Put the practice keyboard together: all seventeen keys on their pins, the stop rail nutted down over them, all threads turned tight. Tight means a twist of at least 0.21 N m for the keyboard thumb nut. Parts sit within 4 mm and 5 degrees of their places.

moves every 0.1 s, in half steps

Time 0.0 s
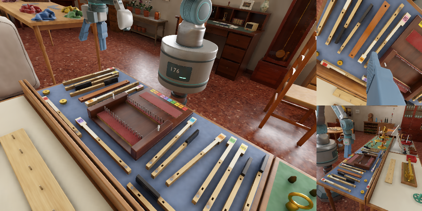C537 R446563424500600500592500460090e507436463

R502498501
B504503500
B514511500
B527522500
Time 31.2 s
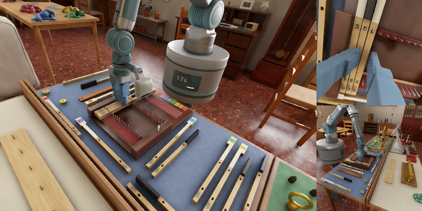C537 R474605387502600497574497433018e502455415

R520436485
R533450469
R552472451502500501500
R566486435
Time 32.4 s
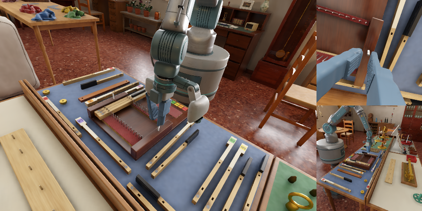C537 R512597348500600500573499432015e531452398

R574526426
R570544430
R558556443
R544558456
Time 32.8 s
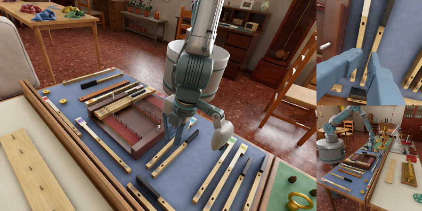C537 R526606335500600501573500432015e538461387

R526542476
R511524490
hold
R499500502
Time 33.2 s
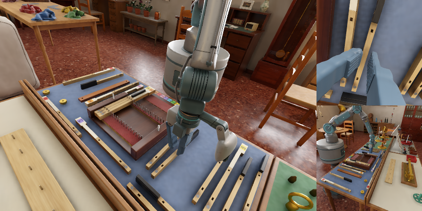C537 R528611333500600500573500432015e540466383

hold
hold
R499498502
hold
R498498504
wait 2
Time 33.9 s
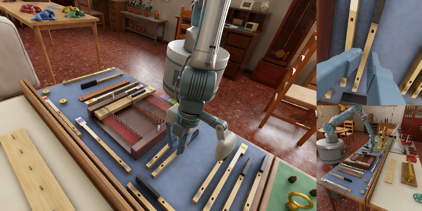C537 R528611333500600500573500432015e540466383

R499498502
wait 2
R500506500
R500516500499500502500
R499524502
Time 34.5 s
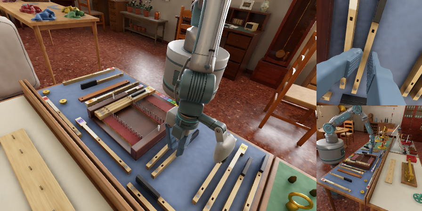C537 R528614333500600500573500432015e540467382

R498526504
R498526504
R498524505
R498516504
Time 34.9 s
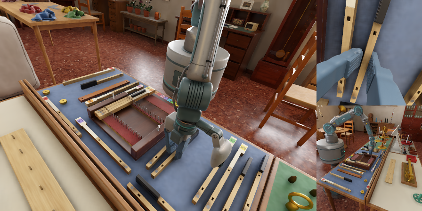C537 R527619333500600500573500432015e539471380

R498508504
R499504502
hold
hold
R499500502500500500485
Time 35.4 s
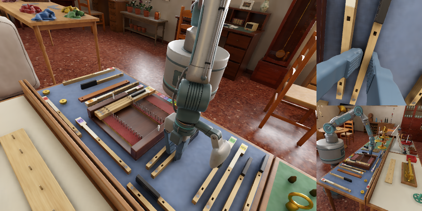C537 R527620333500600500573500432015e539472379

hold
hold
hold
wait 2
R499492502
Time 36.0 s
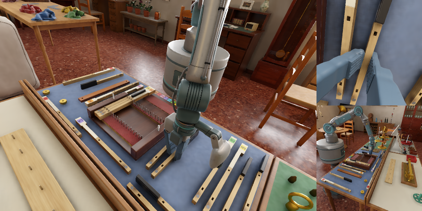C537 R527620333500600500573500432011e539472379

R499480502
R498454505
R492430514
R474412528
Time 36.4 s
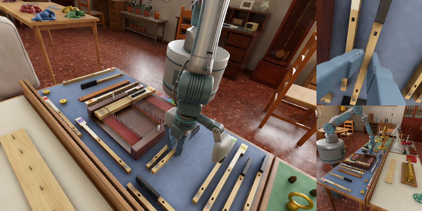C537 R526613334500600499573500432011e539466383

R459412543
R443426560
R431446572501500498500
R423470580
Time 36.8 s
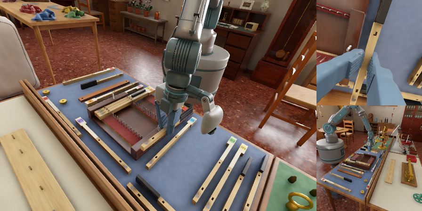C537 R516598344500600499573499432011e534454395

R422486583
R422496583500500500500
R422498583
R422498583
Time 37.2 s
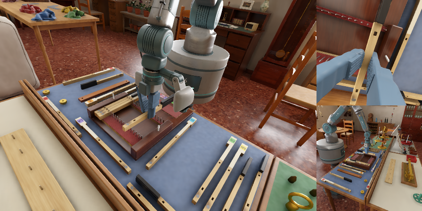C537 R502597359502600498573498432011e524450404

R422500582500498500500
R422504582
R423508580
R432524570
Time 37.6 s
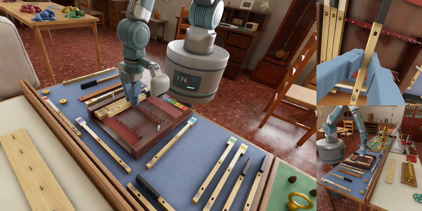C537 R486597375502600498574497433011e513449412

R445538559
R466536537
R482522521
R495508507
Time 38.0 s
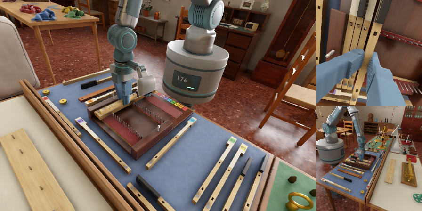C537 R476604385502600498574497433011e505453415

R501502503
hold
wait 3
R504496500
hold
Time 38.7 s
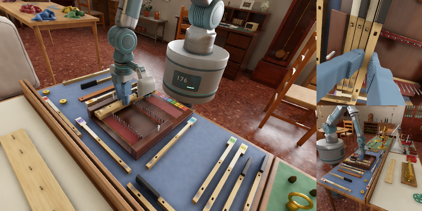C537 R476605385502600498574497433011e505454414

hold
hold
R502502501
R502506501
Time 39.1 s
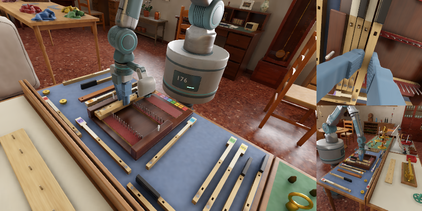C537 R476605385502600498574497433011e505454414

R502512501
R502512501
R502512501
R502512501
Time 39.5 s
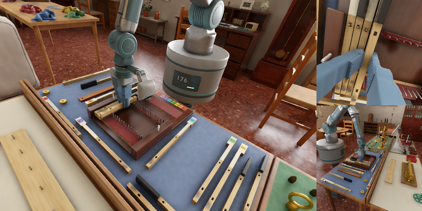C537 R476608385502600498574497433011e503456413

R502514501
R502512501
R502506501
hold
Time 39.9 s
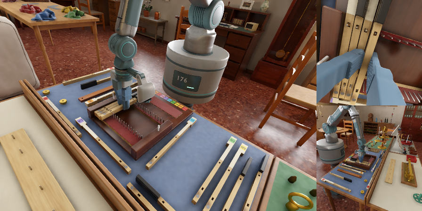C537 R476611385502600498574497433011e502458412

hold
R504498502498500499510
R502498501498500499507
hold
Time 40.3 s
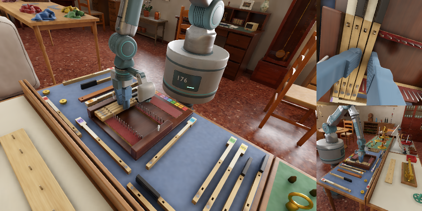C537 R476610385502600498574497433017e502458412

hold
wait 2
R503492499
R504480500
R502454501
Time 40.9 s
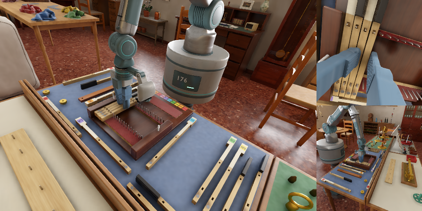C537 R476609385502600498574497433018e503457413

R497434507
R483434523
R467452540502500501500
R445476559
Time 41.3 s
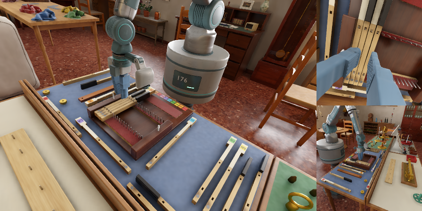C537 R474598388502600497574497433018e506449420

R430490574
R422498583502502501500
R418498586
R421498585
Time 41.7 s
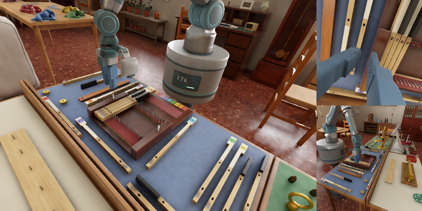C537 R457597404502600498574497432018e498450430

R421498585
R421496585501502503500
R418498586
R418498586503502503500
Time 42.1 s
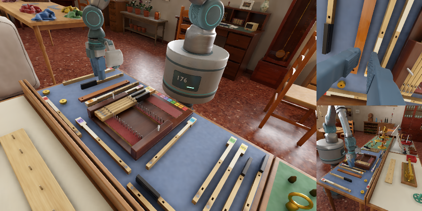C537 R441597421502600498573497432018e490453441

R419498584
R421500585
R421506585
R424524582504502502500
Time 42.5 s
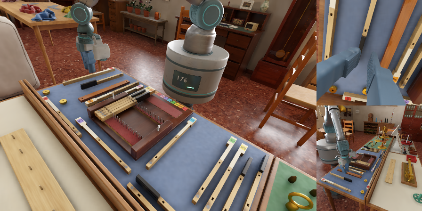C537 R426597436501600498573498432018e482458450

R427542575
R437558568
R445558559
R465544539
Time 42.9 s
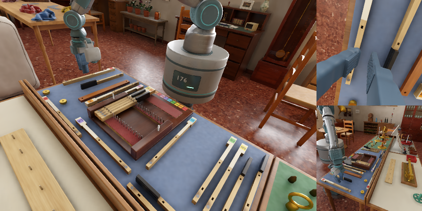C537 R411608452501600500572499431018e473471458

R483524519
R495508507
hold
hold
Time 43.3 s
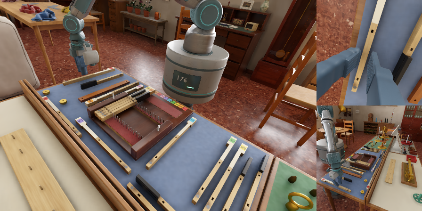C537 R408611454501600500572500431018e470475459

hold
R503504499
R503514499499502502500
R502524501
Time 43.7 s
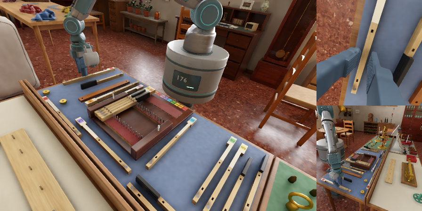C537 R408614454500600500572500430018e470476459

R501528503
R498526504
R498522504
R499514502
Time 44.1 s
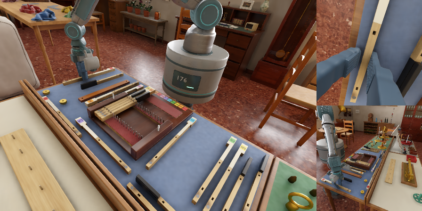C537 R407619455500600500572500430018e468480459

R502508501
R502504501
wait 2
R502498501500500500482
hold
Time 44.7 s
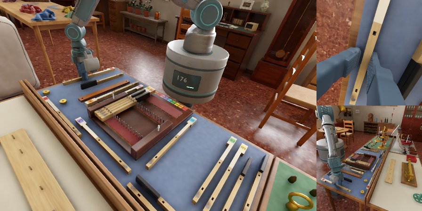C537 R407620455500600500572500430018e467481459

hold
hold
hold
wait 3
R502490501
